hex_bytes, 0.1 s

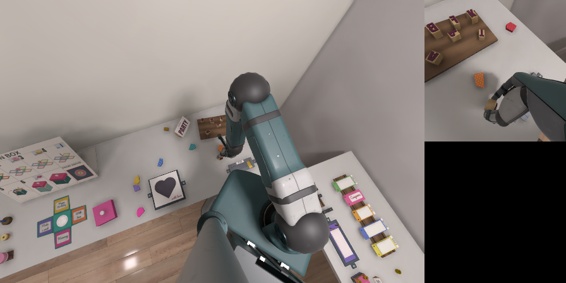R 52 932 272, -59 79 -15, 72 60 36, 13, tips 15 26 124, 15 65 125, 7 44 63. Base. Head 31 69. Camera 984, 0 93 36, 100 0 0

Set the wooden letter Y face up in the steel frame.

8078037FC7A272DA1BFFF800800800800800800800800800800800800800800
